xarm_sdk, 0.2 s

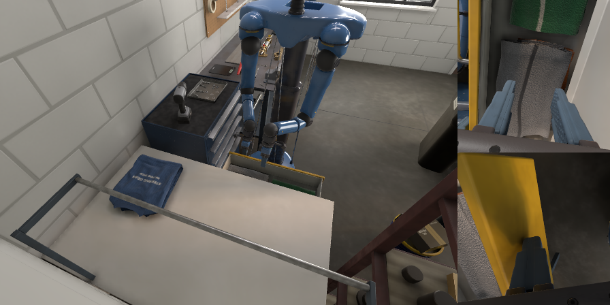R 372 -97 754, 43 6 -90, -90 -11 -43, 0. L 454 71 877, 20 2 -98, 97 12 20, 46. Base. Camera 1305 305 1902, -59 -33 -74, -47 88 -2
right.set_servo_cartesian([372.4, -97.0, 754.2, -154.5, 0.1, -82.8])
right.set_gripper_position(0)
left.set_servo_cartesian([454.2, 71.1, 877.2, 168.3, 0.1, 97.1])
left.set_gripper_position(414)
base.move(0.0, 0.0, 0.0)

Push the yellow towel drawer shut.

right.set_servo_cartesian([388.4, -94.7, 755.8, -152.4, 0.1, -82.8])
left.set_servo_cartesian([455.3, 71.2, 876.5, 168.3, 0.1, 97.1])
